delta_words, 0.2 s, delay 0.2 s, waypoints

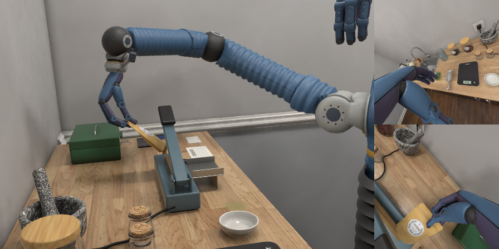R -178 260 1101, 48 87 6, -82 47 -32, 0, tips 15 34 144, 23 50 142, 6 48 141, -11 45 138. L 295 25 698, 0 100 0, 57 0 82, 116, tips 15 27 139, 23 -111 142, 6 -111 142, -11 -111 137. Camera 1346, -1 24 97, 100 5 0

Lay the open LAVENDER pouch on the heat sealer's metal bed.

R right 10 down 5 near 10 tipaway 1 tipright 4t500509499i498494497m500498499r500498499 L left 1 tipaway 0
